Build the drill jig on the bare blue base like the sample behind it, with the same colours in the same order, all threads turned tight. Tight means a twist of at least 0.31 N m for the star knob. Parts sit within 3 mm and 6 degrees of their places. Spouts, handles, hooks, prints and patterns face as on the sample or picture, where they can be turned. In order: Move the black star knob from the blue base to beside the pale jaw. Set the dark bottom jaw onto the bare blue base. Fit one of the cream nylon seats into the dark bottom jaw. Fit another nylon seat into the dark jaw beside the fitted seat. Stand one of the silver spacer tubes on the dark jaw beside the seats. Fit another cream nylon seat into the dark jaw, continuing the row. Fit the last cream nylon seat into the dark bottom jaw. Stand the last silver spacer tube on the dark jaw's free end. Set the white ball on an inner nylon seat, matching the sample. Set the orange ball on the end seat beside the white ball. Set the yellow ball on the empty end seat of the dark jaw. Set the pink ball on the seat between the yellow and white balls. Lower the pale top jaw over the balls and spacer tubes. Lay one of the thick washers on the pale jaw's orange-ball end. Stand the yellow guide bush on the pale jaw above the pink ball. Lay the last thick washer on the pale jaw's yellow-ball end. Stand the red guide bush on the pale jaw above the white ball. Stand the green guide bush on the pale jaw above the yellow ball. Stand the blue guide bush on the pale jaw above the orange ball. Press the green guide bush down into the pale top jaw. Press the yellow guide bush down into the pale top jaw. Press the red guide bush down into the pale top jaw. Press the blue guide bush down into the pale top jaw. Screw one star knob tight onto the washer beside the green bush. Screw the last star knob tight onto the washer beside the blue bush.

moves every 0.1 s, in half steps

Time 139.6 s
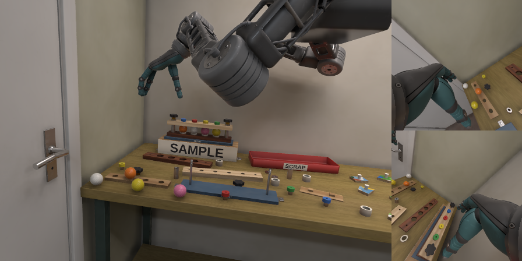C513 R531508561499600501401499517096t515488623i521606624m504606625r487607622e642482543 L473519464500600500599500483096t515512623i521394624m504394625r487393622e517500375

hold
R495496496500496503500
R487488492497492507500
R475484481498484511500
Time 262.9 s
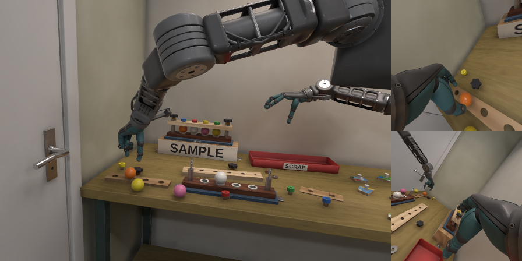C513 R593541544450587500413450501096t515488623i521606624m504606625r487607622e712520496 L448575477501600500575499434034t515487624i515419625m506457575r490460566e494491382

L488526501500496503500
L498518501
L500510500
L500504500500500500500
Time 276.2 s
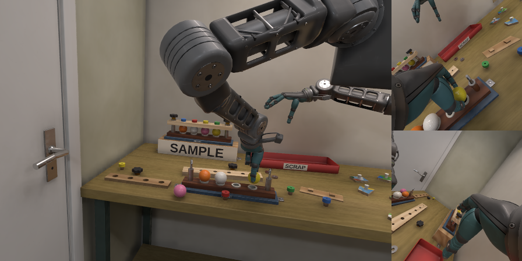C513 R593541544450587500413450501096t515488623i521606624m504606625r487607622e712520496 L552583461500600501467501406022t515479624i515428625m506455563r490457556e499496368

L498506501
hold
hold
hold
L498506501
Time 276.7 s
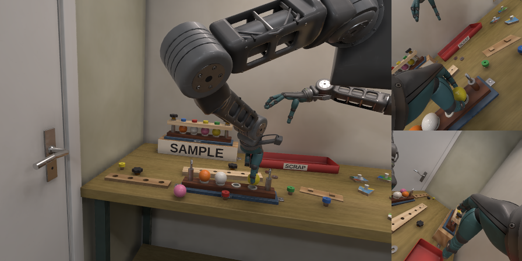C513 R593541544450587500413450501096t515488623i521606624m504606625r487607622e712520496 L552583461500600501467501406022t515479624i515428625m506455563r490457556e499497369

L498512501
L498514501
L500510500t501487498i502513498
L500506500t500496499i500504499
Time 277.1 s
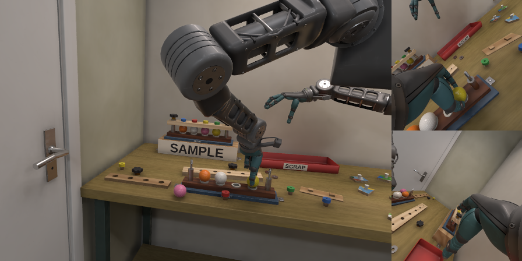C513 R593541544450587500413450501096t515488623i521606624m504606625r487607622e712520496 L551586461500600501467501406022t515479624i515428625m506455563r490457556e500498369

Lt500501500i500499500
Lt500503500i500497500
Lt500505500i500495500
Lt500506500i500493500m500501505r500502504
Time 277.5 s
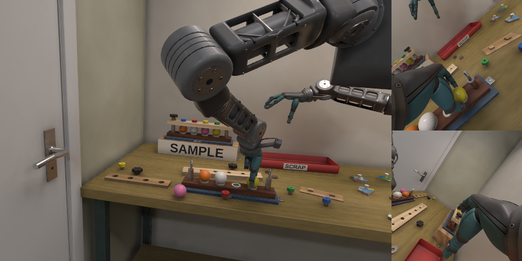C513 R593541544450587500413450501096t515488623i521606624m504606625r487607622e712520496 L551586461500600501467501406026t515482624i515426625m506455563r490457556e500498369

Li500495500m500500506r500503506
Lt500502500m500500506r500502508
Lm500500506
Lr500500504
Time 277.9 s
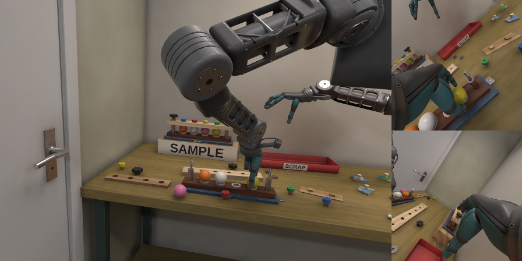C513 R593541544450587500413450501096t515488623i521606624m504606625r487607622e712520496 L551586461500600501467501406033t515486624i515420625m506456571r490460564e500498369

L500496500m500500503
L500478500m500500502
L494458499500496500500
L469454498500486500500
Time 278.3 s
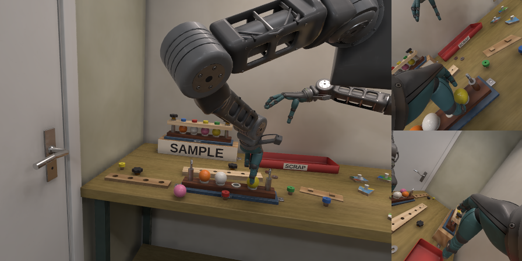C513 R593541544450587500413450501096t515488623i521606624m504606625r487607622e712520496 L551582461500600501468501405033t515486624i515420625m506456574r490460566e499496368

L441464493500474500500
L416478488500466500500e507460454
L405488484499462498500
L399494486500462500500
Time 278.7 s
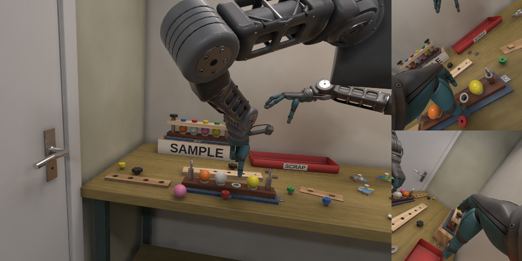C513 R593541544450587500413450501096t515488623i521606624m504606625r487607622e712519496 L537576459501600501488501401033t515486624i515420625m506456574r490460566e501489359

L399498486500460500500
L399500486498460501500
L398500484498460501500
L399502486498462501500
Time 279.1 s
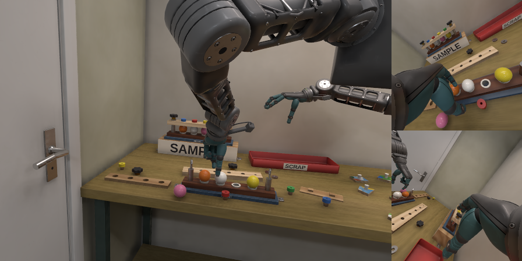C513 R593541544450587500413450501096t515488623i521606624m504606625r487607622e712519496 L516576456500600501516500401033t515486624i515420625m506456574r490460566e503485353

L401504484500462500500
L408508487500464500500
L418510487498466501500
L434516490498472501500
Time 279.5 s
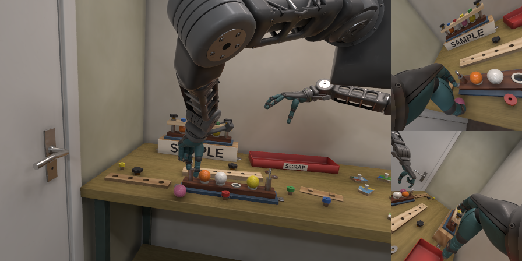C513 R593541543450587500413450501096t515488623i521606624m504606625r487607622e712519496 L498577453501600500540500408033t515486624i515420625m506456574r490460566e504483351

L451520493500478500500
L473524497501488502500
L490522500501494502500
L500518500
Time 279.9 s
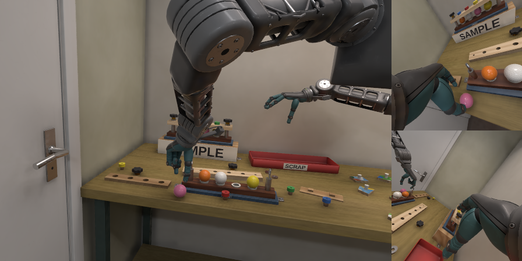C513 R593541543450587500413450501096t515488623i521606624m504606625r487607622e712519496 L491581452500600501549500413033t515486624i515420625m506456574r490460566e504485352

L503510500
L500504500
hold
hold
hold
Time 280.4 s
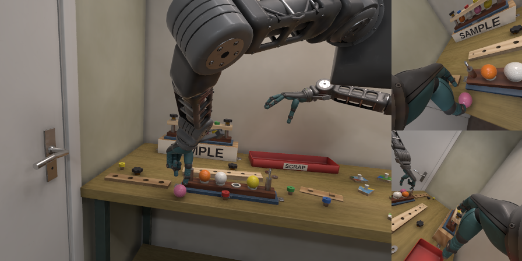C513 R593541544450587500413450501096t515488623i521606624m504606625r487607622e712519496 L491583452500600501550501413033t515486624i515420625m506456574r490460566e504486353

L502516499497500500500
L500532497
L502544496e494516516
L502542499t500495500i500505500
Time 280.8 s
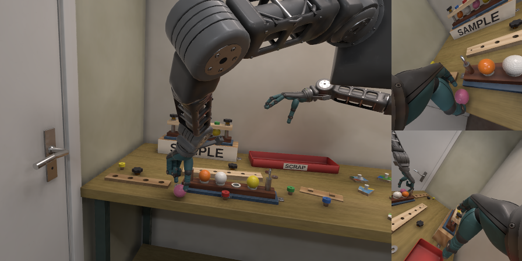C513 R593541544450587500413450501096t515488623i521606624m504606625r487607622e712520496 L491589451501600500550499413033t515486624i515420625m506456574r490460566e503488355

L500534500
L500524500t500495500i500505500
L502514499t500496500i500505500
Lt500496500i500505500
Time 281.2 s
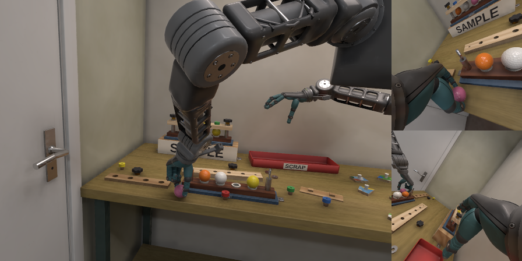C513 R593541544450587500413450501096t515488623i521606624m504606625r487607622e712520496 L491593451501600500550499413024t515481624i515426625m506456574r490460566e503491357

Li500505500
Lt501495499i501505499m500500499
L500502500t501489498i502511498m500500497r500500497
Lt501483496i502516496
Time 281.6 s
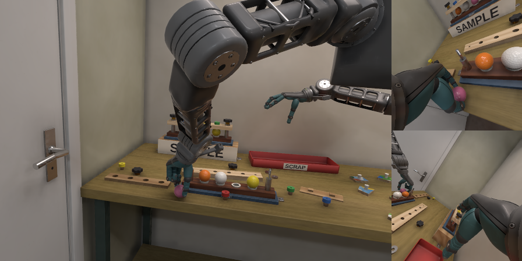C513 R593541544450587500413450501096t515488623i521606624m504606625r487607622e712520496 L491593451500600500550500413023t515480624i516428625m506456572r490460564e503491357

Lm500500497r500500497
L500500500t501483496i501517496m500500497r500500497
Lt501483497i502517496m500500497
L500488500m500500497r500500497
